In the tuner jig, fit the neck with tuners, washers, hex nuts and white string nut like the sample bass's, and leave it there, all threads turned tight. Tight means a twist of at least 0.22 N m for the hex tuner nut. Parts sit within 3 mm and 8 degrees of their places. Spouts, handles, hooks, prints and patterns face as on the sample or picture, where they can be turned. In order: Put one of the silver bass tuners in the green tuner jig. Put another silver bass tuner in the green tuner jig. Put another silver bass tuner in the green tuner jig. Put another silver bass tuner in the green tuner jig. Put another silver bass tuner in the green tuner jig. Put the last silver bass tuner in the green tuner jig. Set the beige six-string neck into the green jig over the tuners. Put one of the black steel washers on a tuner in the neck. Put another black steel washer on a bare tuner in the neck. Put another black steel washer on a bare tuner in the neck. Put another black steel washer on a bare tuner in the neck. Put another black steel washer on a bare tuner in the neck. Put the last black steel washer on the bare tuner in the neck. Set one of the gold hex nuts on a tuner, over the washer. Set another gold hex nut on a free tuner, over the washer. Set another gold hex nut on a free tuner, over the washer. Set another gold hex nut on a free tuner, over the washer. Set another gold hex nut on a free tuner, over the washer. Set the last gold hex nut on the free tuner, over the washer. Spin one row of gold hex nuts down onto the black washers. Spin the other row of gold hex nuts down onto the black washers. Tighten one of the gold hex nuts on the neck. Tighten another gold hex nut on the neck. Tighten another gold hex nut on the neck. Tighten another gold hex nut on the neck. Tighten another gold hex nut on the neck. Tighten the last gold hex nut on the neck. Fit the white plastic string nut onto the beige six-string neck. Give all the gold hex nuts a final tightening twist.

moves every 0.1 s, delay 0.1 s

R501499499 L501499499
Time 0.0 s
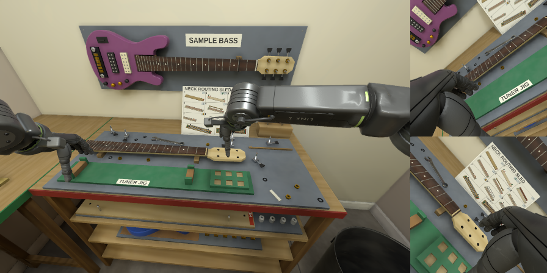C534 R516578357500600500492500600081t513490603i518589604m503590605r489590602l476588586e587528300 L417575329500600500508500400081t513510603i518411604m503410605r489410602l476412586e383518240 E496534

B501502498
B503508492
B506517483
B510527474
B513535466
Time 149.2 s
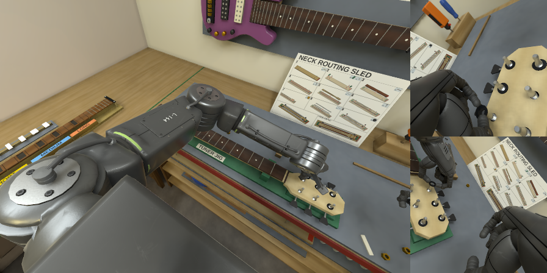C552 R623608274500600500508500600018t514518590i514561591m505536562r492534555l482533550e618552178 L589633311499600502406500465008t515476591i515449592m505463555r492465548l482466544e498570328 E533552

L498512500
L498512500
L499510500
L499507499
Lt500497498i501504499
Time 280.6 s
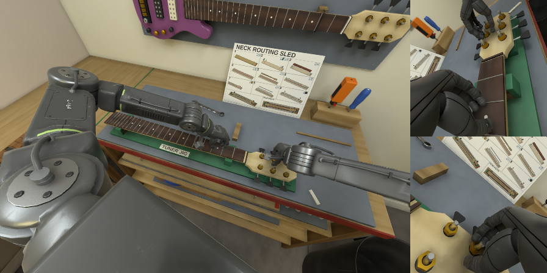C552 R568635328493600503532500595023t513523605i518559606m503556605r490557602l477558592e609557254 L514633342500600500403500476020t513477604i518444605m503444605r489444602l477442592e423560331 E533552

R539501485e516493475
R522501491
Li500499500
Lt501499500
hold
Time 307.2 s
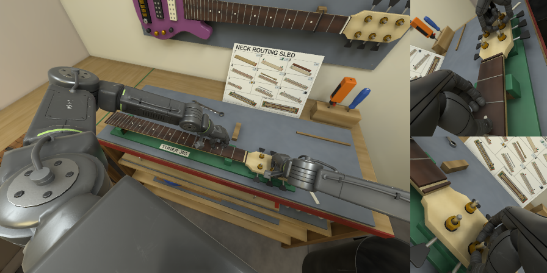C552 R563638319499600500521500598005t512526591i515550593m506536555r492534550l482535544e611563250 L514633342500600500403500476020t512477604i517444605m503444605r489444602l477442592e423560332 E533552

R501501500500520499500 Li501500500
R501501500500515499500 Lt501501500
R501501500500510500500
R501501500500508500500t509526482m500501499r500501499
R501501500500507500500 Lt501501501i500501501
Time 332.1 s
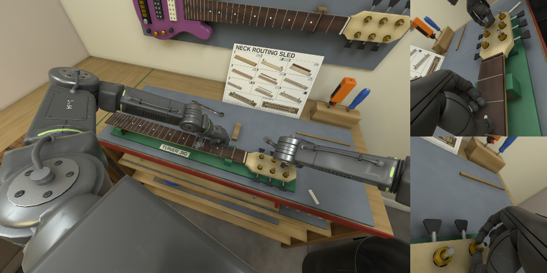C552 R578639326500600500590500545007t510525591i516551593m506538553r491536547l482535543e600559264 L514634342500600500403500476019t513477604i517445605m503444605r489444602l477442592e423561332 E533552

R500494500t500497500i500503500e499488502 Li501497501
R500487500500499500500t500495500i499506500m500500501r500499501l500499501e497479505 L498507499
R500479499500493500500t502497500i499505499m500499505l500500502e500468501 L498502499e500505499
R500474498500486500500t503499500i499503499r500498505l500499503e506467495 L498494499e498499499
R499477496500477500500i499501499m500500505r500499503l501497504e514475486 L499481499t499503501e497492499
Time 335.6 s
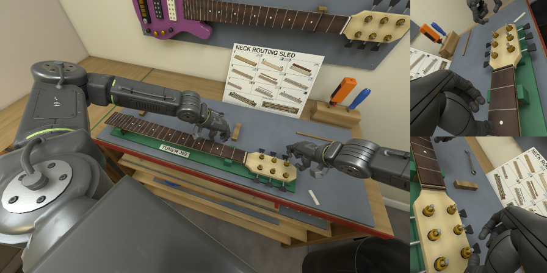C552 R576624320500600500470500595014t514521590i514558592m506537562r492534555l482532550e616542242 L513622342500600500403500476025t512482605i517439606m504450601r490447600l477443591e419556330 E533552

Lt501520497m501506472r499510465l504519467
Lt500512497i498492498m501501485r501502476l502508472
Lm501500494r501500492l500501483
Li500497499r501500498
Lr500500498l500499497
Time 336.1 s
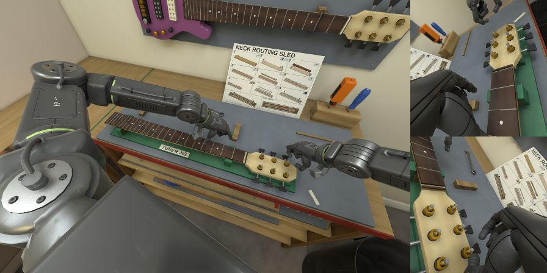C552 R576624320500600500470500595014t514521590i514558592m506537562r492534555l482532550e616542242 L513622342500600500403500476059t513510603i513412604m505463564r491467558l482468553e419556330 E533552

Lr500500498
hold
Lr500500499
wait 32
R505497493500501500500e504502492 L507500496t500492500i499505501
R513495486500503500500e510507480 L517502491t500488496i499510496
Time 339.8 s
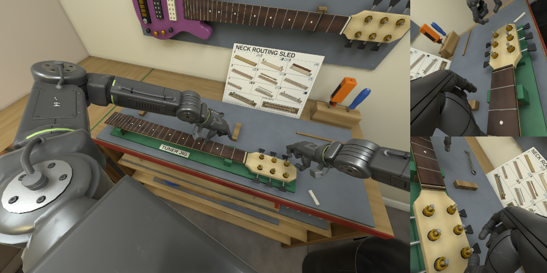C552 R576624320500600500470500595014t514521590i514558592m506537562r492534555l482532550e616542242 L513622342500600500403500476060t512510603i513412604m506463563r491467555l482467550e419556330 E533552

R526491473500506500500 L534505483500501500500t500485490i500512491
R537488462500509500500 L550507476t500487488i500509488
R546485453500511500500e519503435 L562509471t501490491i501509490
R550484449500512500500 L568510468500501500500t500496495i500504494
R551483447500512500500 L570511467t500498498i500503497
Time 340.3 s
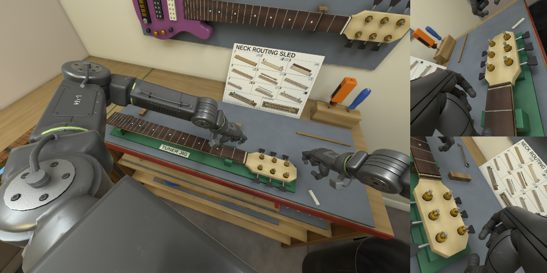C552 R587620310500600500478500598014t514521590i514558592m506537562r492534555l482533550e622543226 L527625336500600500403500477031t513490592i513430594m506463563r491467555l482467550e433559336 E533552

R551482447500513500500e504507426 L570511467t500498499i500500499e577519508
R551483447499513500500e498509427 L569511467501501499500t500495500i500503500m500500498r500499499l500500499e576517502
R551482447499513500500 L569511467501502499500t500499500i500502500m500500499r500499500l501500500e576515496
R550483448499512500500 L569511467t500499500i500502500
R547484452500511500500 L569511467t500502500m500500501r500500501
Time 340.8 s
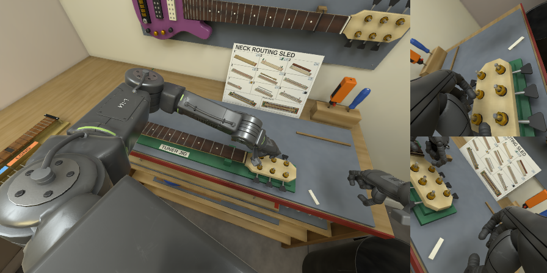C552 R608613289500600500496500600014t514521590i514558592m506537562r492534555l482533550e623546196 L555629323499600500402499478024t513485590i513434591m506463562r492466555l482467550e463567340 E533552

R538487461500509500500 L569511468500501499500
R527490472499507500500 L569511468500501499500e570513471
R514494484499504500500 L569511468e569510465
L565512470500501499500
L551520476
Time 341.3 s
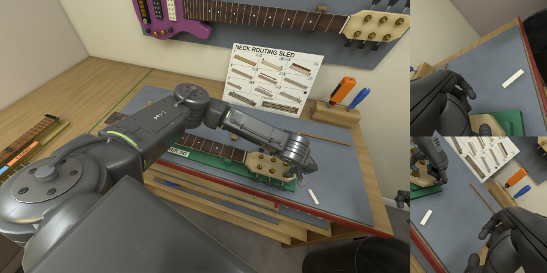C552 R623608275500600500508500600014t514521590i514558592m506537562r492534555l482533550e618550178 L584634311499600500402499480025t513487590i513435591m506463562r492466556l483467550e492572331 E533552

R499499500 L533528484
L516528492e516524476
L505522497e505522484
L499513500
hold
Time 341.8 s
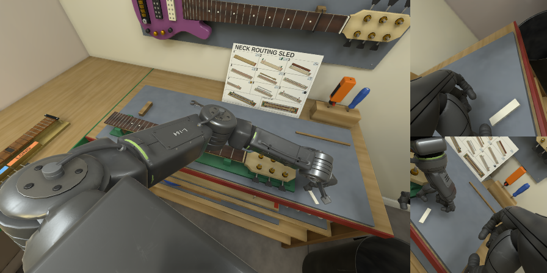C552 R623608274500600500509500600014t514521590i514558592m506537562r492534555l482533550e618550178 L598643304499600500402499480026t513487590i513435591m506463563r492466556l483467550e505580319 E533552

hold
hold
hold
hold
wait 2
R497498501 L497499501
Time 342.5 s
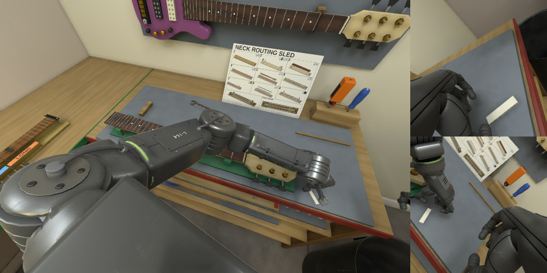C552 R623608274500600500509500600014t514521590i514558592m506537562r492534555l482533550e618550178 L599645304500600500402500480026t513487590i513435591m506463563r492466556l483467550e505582318 E533552

hold
hold
hold
hold
L499506498t501496500i501505500e500508495
L499512497e500516491
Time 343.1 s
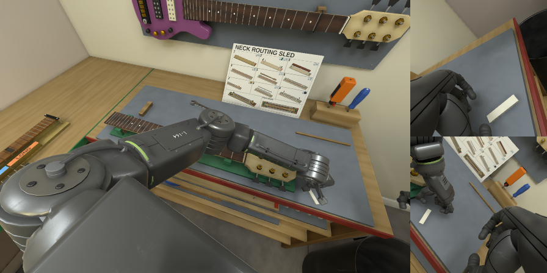C552 R623608274500600500509500600014t514521590i514558592m506537562r492534555l482533550e618550178 L598645304500600500402500480026t513487590i513435591m506463563r492466556l483467550e504582318 E533552

L498517497i501505500e500518489
L498516498t500498500i500505500
L498512499i500505500
L499508500t500498500i500505500e500509493
L499504500t501496500i501505500
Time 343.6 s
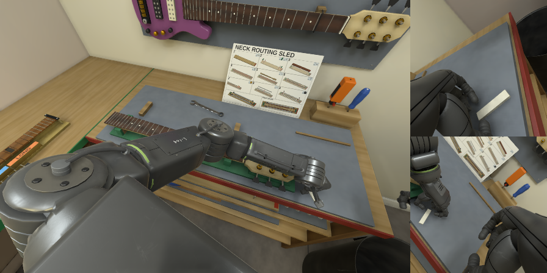C552 R623608275500600500509500600014t514521590i514558592m506537562r492534555l482533550e618550178 L598651304500600500402500480017t514483590i514443591m506463563r492466556l483467550e504587315 E533552

Lt501496500i501505500
Lt501496500i501504500
Lt500496500i500504501
Lt500496500i500504501
Lt500496500i500504501
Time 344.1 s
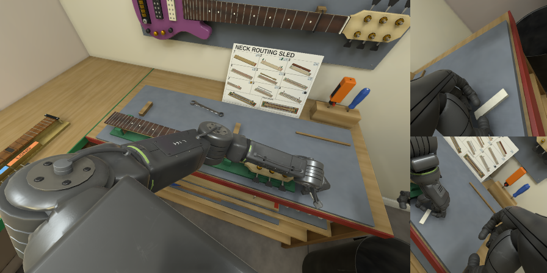C552 R623608275500600500509500600014t514521590i514558592m506537562r492534555l482533550e618550178 L598652304500600500402500480009t514477590i515449591m506463563r492466556l483467550e504589314 E533552

L498501500t500496500i500505500
Lt500496500
Lt500499499i500501499
Lt501494497i501506497m500500498r500500498l500500498
R496499503500502500500t501502500i500499500 L498498500t501490495i502510494m500500497
R491499508500506500500t501507498i501493497m500500499r500500499l501500499 L498491500t502488494i503512493r500500497l500500498
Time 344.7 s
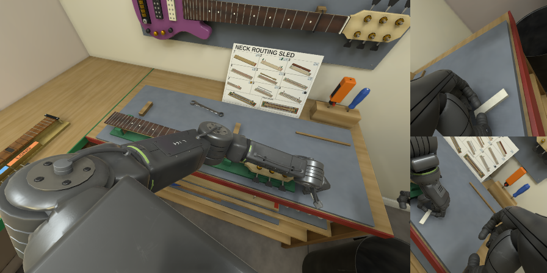C552 R623608275500600500509500600014t514521590i514558592m506537562r492534555l482533550e618550178 L599652304500600500402500480003t514473590i515452591m506463562r492466555l483467550e504589314 E533552

R482500518499512501500t500502500i500498500m500500501r500500501l501500500 L497478501t502487494i503513493m500500497l500500498
R472500530498520502500t500504499i501495499m500499500r500501500 L496462502501500500500r500500498
R462500541497527502500t501512495i502488495m500500498r500501498l500501499 L488453510501500499500t501486493m500500497r500500498l501500498
R456500548497532502500t500499500i500499500m499500500r500500501l500501500e514483574 L474452523502498497500i503513492r500500498
R453501551497535503500t500496502i499505502r500499501l500500501e508482587 L459456538503497495500
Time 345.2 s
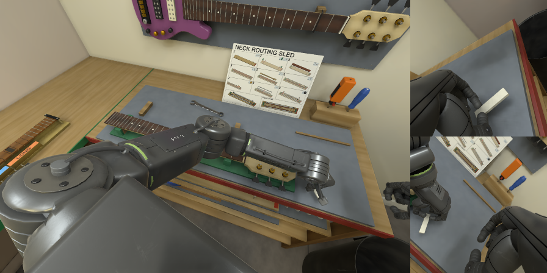C552 R615608283498600498527503596002t515529588i516549589m506537561r492534555l482533549e621547189 L597642305500600501402500480002t515473591i515453592m506463558r492466552l482467547e502585319 E533552

R452500553498536504500 L448461548504496493500m500500497r500500498l500500498
R451500554496534506500m500500501 L442465552506495488500e430488537
R450501555494531510500 L440468553510495482500
R450501556492526516500e474492587 L442471550514495475500m500499498r500499498l500499499
R450502557490521522500e470495577 L445474545517495471500
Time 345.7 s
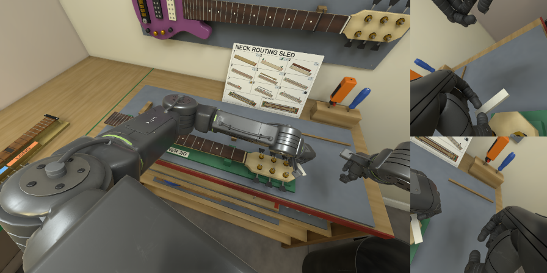C552 R597609304489599494568512572008t515525590i515554591m505537562r492533556l482533550e621541225 L579626322513599508404515475002t515473591i515453592m506463554r492466549l482467544e478580333 E533552

R451501557489516527500e469503566 L450477541519495469500
R452502556489512530500e468515559 L454480537519495469500
R454503554490510531500 L461484531517496473500
R456503552491509531500 L470489522514497479500r499499499l500499499
R462503545492507527500 L480493514510498486500
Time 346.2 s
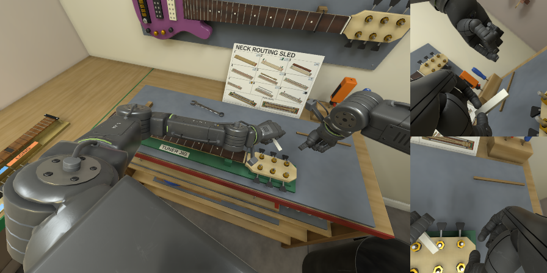C552 R576610326453587485572548550008t515525590i515554591m505537562r492533556l482533550e609543252 L561616340549581533421557478003t515473591i515453592m506462552r492466548l482466544e446588330 E533552

R471503534494505521500
R482502520497503514500
R492501509 L499500499
R498500502500501503500
hold
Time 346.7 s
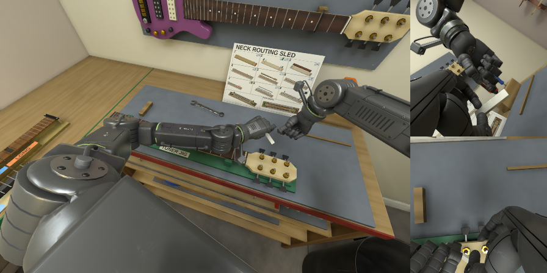C552 R564611340429568482558571540008t515525590i515554591m505537562r492533556l482533550e599553264 L556614344558571540429568482003t515473591i515453592m506462552r491465547l482465543e439593325 E533552

hold
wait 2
R500499498
L501499498
L502499497
hold
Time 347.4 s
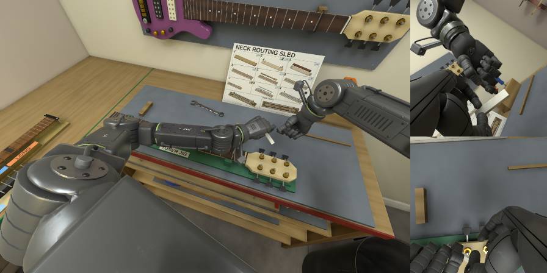C552 R564611340429568482558571539008t515525590i515554591m505537562r492533556l482533550e598553264 L556614344558571540429568482003t515473591i515453592m506462552r491465547l482465543e439593325 E533552

hold
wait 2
R498501498501499500500
R496503497502497500500
R493508496504494500500
R490511495505493500500
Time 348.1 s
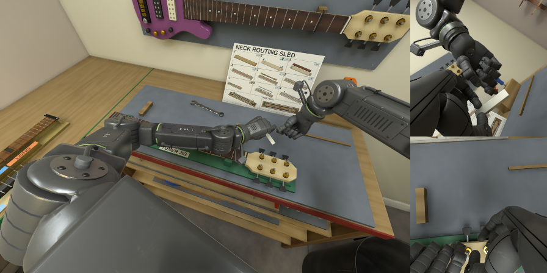C552 R563611340429568482558571541008t515525590i515554591m505537562r492533556l482533550e598553264 L557614344558571540429568482003t515473591i515453592m506462552r491465547l482465543e440593325 E533552

R488512495504494500500
R488511495
R490508496501498500500 L500499499
R493506497
R496503497
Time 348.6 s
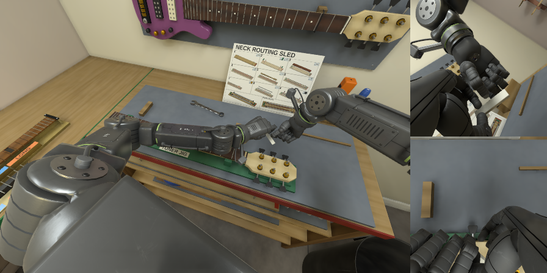C552 R559615339431569480555569548008t515525590i515554591m505537562r492533556l482533550e599556264 L557614344558571540429568482003t515473591i515453592m506462552r491465547l482465543e440593325 E533552

hold
hold
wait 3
R501499498
R502500497
hold
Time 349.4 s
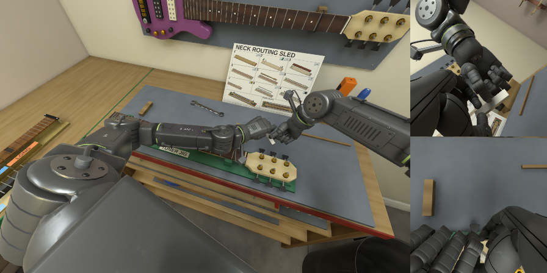C552 R558616338431569480555569548008t515525590i515554591m505537562r492533556l482533550e599556264 L557614344558571540429568482003t515473591i515453592m506462552r491465547l482465543e440593325 E533552

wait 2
R500499499
hold
Rt500502500i500498500
Rt500505500i501496500
R499500498i501496500
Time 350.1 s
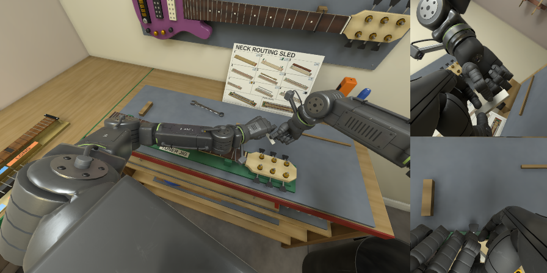C552 R559616338431569480555569548007t515526590i515553591m505537562r492533556l482533550e599556263 L557614344558571540429568482003t515473591i515453592m506462552r491465547l482465543e440593325 E533552

Ri501495500
Rt500501500i500496500
Rt500502500i500496500 Li503513490r500499500
Rt500502500i500495500
Rt500503500
